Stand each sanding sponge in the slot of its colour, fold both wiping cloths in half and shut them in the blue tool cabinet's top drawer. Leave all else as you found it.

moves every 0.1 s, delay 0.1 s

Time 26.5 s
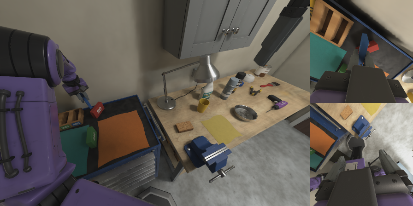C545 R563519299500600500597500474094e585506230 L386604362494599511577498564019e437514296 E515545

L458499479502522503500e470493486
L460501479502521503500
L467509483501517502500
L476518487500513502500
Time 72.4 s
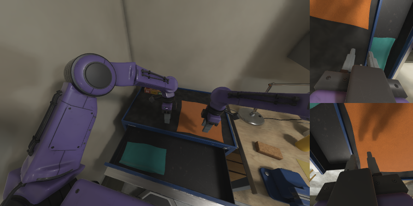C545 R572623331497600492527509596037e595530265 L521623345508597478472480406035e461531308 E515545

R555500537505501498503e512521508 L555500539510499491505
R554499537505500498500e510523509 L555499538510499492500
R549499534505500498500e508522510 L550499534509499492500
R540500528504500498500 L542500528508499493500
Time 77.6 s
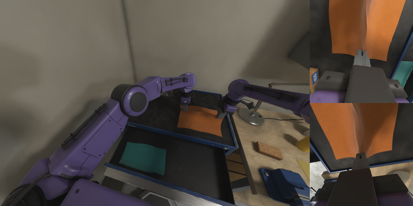C545 R595616347500600500527500596003e599536267 L546616361513599497473500404003e478545307 E515545

R489441486 L489442485503499511500e498472486
R487451474 L486452473502500509500
R484463460498499500500 L483463459501500507500
R483478446497499501500 L482477445
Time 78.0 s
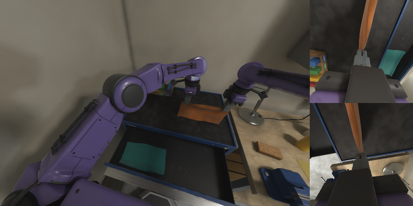C545 R591599340500600500527500596003e600526256 L542599354503600500474501404003e475531299 E515545

R482488438 L482488438
R483496435497500501500e516487450 L482496435
R483501436497500501500e515492452 L483501437
R485512442496500501500e514498459 L484511442
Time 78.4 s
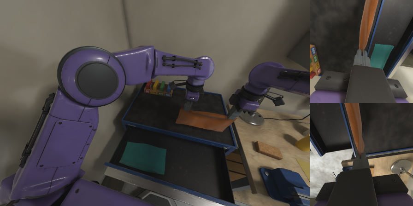C545 R584595317499600498526502597003e605520239 L535595330501600501474501403003e467515288 E515545

R486525449496500501500e512503470 L486525450e485485486
R491542467496500501500e512509491 L490542467e495499501
R496556484e510513511 L495556484e508510512
R499564497497500501500e508517525 L499564497e519518515
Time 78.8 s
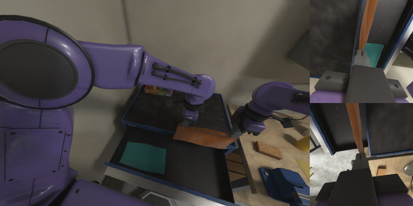C545 R581605304498600495526505596003e609522234 L532605317500600501474501403003e465513286 E515545

R500566498496500501500e507518529 L500566498e523521515
R497561488494500501500e506518527 L497560488498500501500e520520513
R493554474492500502500 L493553475497500501500e513519515
R489547463490500503500 L489547463495500501500e510516513
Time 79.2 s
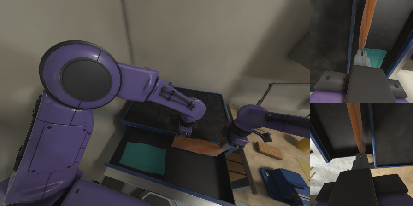C545 R579630299497599487526513596003e611529243 L530630312499600498474498403003e471520290 E515545

R488542457488500503500 L488542457494500501500e507516514
R488540456487500504500 L488540456493500502500e508516513
R489540456487500504500 L488540456492500502500e508520515
R488540455487500504500 L488540456492500502500e508525518
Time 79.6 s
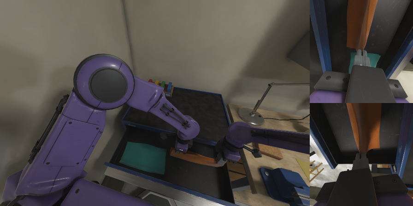C545 R575646283492596472525529592003e613535249 L526645297497599490474489404003e475526296 E515545

R488538456487500503500 L488539456493500502500e508527518
R489533461488500503500 L489533461494500501500e506527517
R492526469491500502500 L492526469495500501500e504524515
R495515482495500502500 L495516481e502516511
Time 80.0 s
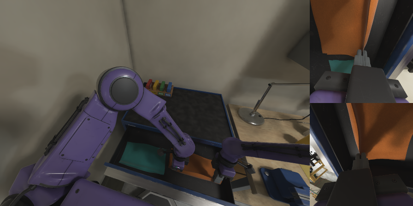C545 R571658269489590458524543587003e614542255 L522658283495598482474481405003e477535302 E515545

R498506492 L498507491498500500500e500508506
hold
hold
hold
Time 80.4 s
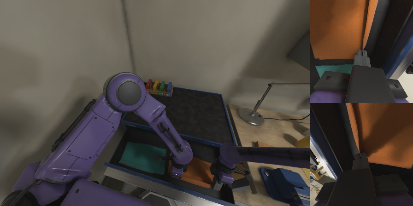C545 R571660267488589456523545586003e614544256 L521660280495598480474479406003e477538303 E515545

hold
R500500500500500500520 L500500501500500500520
hold
R500501500
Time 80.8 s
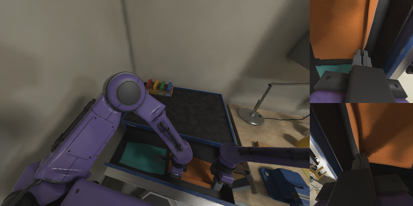C545 R571660267488589457523545586023e614544256 L522660281495598480474479406023e477538303 E515545

hold
R500498501 L500498500
R501486505 L500487502
R502474510500500500506 L501474503
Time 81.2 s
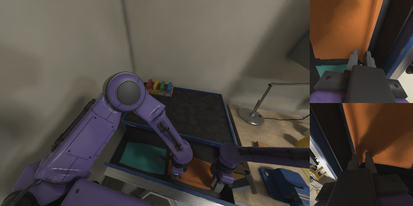C545 R571659267488589456523545586023e614543255 L521659281495598480474479406023e476537303 E515545

R505466518502500499500 L501462502497500501500
R507463525504500499515 L499457498493500502497
R510460533505500498500 L497455487488500504500
R512457539506500498509 L494458474484500504491
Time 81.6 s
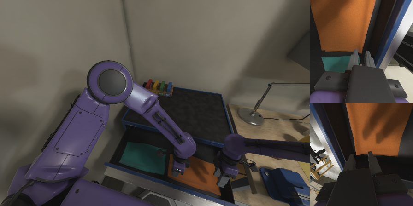C545 R574646276489591460524541588038e613535250 L522644280493596473475473407020e468531305 E515545

R514455541507500498500e496483485 L491473457484500504500
R514454541508500498509e496485486 L488488446485500504496
R514455540508500498500e495487489 L487499439487501504500
R513457538507500498504e493488494 L488503440488500504495
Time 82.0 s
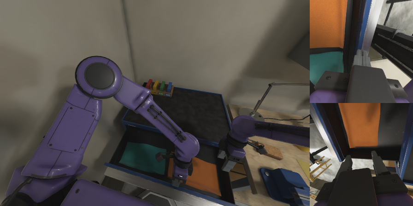C545 R579629290491595469525532591056e611529244 L518637263488589457477455414004e465532307 E515545

R511464533506500498500 L490511452490500503500
R508473526505500498500 L492518467492500502500
R505484516 L496525483
L498525493
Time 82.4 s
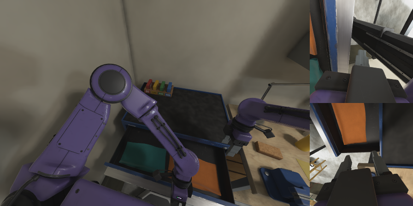C545 R582618300494597475525526593060e609526243 L515644249485584448478446419000e471538308 E515545

L500518498
hold
hold
hold
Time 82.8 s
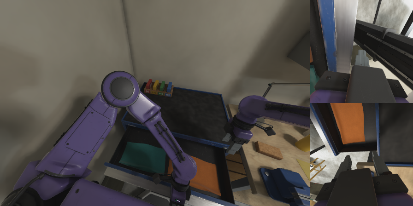C545 R582618301494597475525525593060e609526243 L515647248486584448478446419000e473541308 E515545

L504500518506500498500
L510501537513500497500
L515502554519500495500
L517502563522500494500e499476484
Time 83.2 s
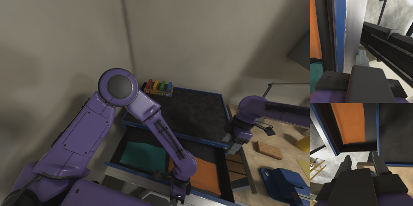C545 R582618301494597475525525593060e609526244 L517648258488590458476457413000e473536306 E515545

L518502567522500494500
L518501568522500494500
L518501567523500494500
L517500565523500494500e508488482
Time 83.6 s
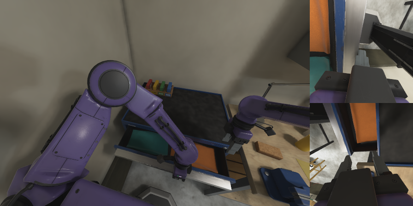C545 R582618301494597475525526593060e609526243 L525648285497599489474488404000e474529299 E515545

L517499563522500494500e505495491
L516499560520500494500e502502500
L514499551517500495500e501504504
L510499539513500497500e500505505
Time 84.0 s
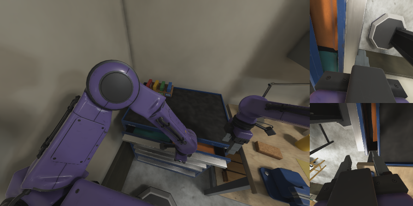C545 R582618301494597475525525593060e609526243 L530648305504599512474513404000e475528297 E515545

L507500525508500498500e499505506
L504500518505500499500e498505506
L504500515504500499500e497505507
L503500514e497505507
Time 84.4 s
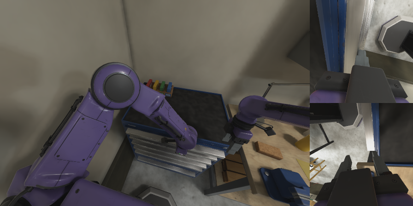C545 R582618301494597475525525593060e609526244 L532648312505598519474520406000e475530300 E515545

L502500509e498503504
Le499501502
hold
hold
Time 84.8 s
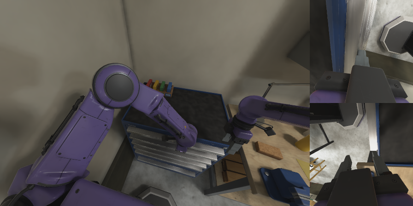C545 R582618301494597475525525593060e609526244 L532648314505598520474520406000e474531301 E515545

hold
L495490489500500500510
L489479480498500500528
L481463479494500501500e467478500
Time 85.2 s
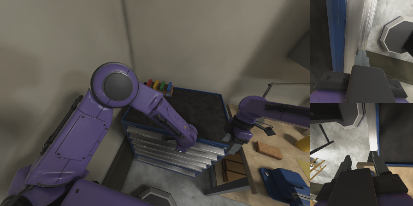C545 R582618300493597475525526593060e609526243 L531645310505598519474519405028e472528299 E515545

L476452488491500502521e451481509
L473447495489500503500e444485512
L474449498489500504511e447489509
L478456498490500503500
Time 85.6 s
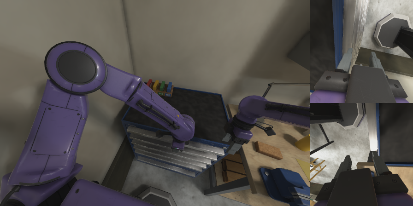C545 R582618301494597475525526593060e609526243 L522627308503600508474508404060e454522302 E515545

L484466497492500503500
L490479497495500502500
R500500499
hold
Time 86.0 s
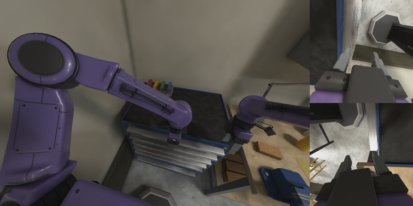C545 R582618301494597475525525593060e609526244 L518618307500600501474501403060e445520302 E515545

hold
L500500500499500500500
L500500500
hold
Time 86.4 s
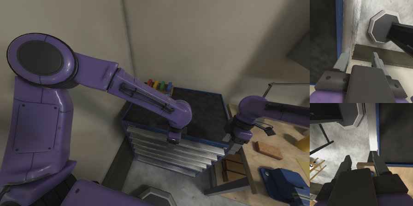C545 R582618300494597475525526593060e609526243 L518618307500600500474500403060e445520303 E515545

hold
hold
hold
hold
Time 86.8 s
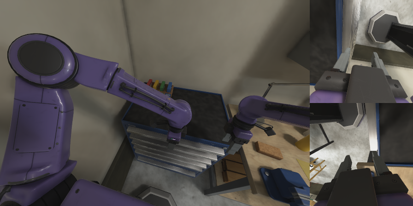C545 R582618301494597475525526593060e609526243 L518618307500600500474500403060e445520303 E515545

hold
hold
hold
hold
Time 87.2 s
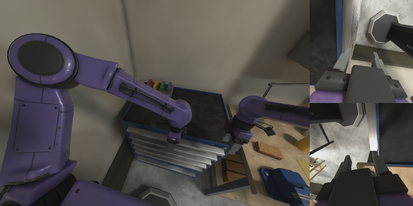C545 R582618301494597475525526593060e609526243 L518618307500600500474500403060e445520303 E515545

done
